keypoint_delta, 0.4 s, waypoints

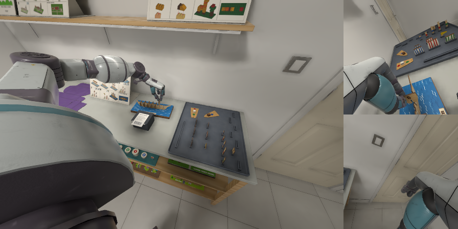R 557 144 94, 0 100 0, 74 0 68, 119, tips 21 -14 152, 30 130 154, 6 130 155. L -91 525 719, 11 99 -4, -99 11 2, 0, tips 21 -47 153, 25 -66 155, 9 -55 81. Base. Head 48 44. Camera 640, 0 69 72, 100 0 0

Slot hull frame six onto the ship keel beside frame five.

R500500500 L500504502501500498501500498t500493498i501507498m500500500 B500500500
